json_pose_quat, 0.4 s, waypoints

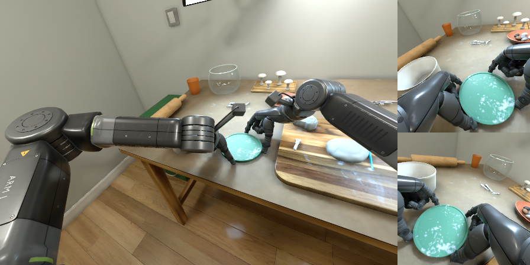R 679 139 13, -28 29 -91, 72 70 0, 64, tips 13 -7 123, 14 100 125, 6 44 74, -10 40 66, -21 39 59. L 604 215 13, 28 -28 -92, -70 -71 0, 63, tips 13 7 124, 14 -99 125, 6 -44 74, -10 -40 66, -22 -39 59. Head 31 18. Camera 267 49 379, 64 49 -59, 48 -86 -19
{"right": {"position": [0.679, 0.139, 0.013], "rotation": [0.191, -0.381, -0.901, -0.079], "gripper": 0.064, "thumb": [0.013, -0.007, 0.123], "index": [0.014, 0.100, 0.125], "middle": [0.006, 0.044, 0.074], "ring": [-0.010, 0.040, 0.066], "little": [-0.021, 0.039, 0.059]}, "left": {"position": [0.604, 0.215, 0.013], "rotation": [0.080, 0.905, -0.373, 0.188], "gripper": 0.063, "thumb": [0.013, 0.007, 0.124], "index": [0.014, -0.099, 0.125], "middle": [0.006, -0.044, 0.074], "ring": [-0.010, -0.040, 0.066], "little": [-0.022, -0.039, 0.059]}, "head": [0.538, 0.320]}

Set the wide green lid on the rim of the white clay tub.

{"right": {"position": [0.676, 0.140, 0.063], "rotation": [0.206, -0.398, -0.889, -0.095], "gripper": 0.048, "thumb": [0.017, 0.000, 0.126], "index": [0.016, 0.095, 0.126], "middle": [0.007, 0.044, 0.074], "ring": [-0.010, 0.041, 0.066]}, "left": {"position": [0.608, 0.214, 0.063], "rotation": [0.081, 0.895, -0.396, 0.188], "gripper": 0.047, "thumb": [0.017, 0.001, 0.125], "index": [0.015, -0.097, 0.126], "little": [-0.021, -0.039, 0.059]}, "head": [0.539, 0.323]}
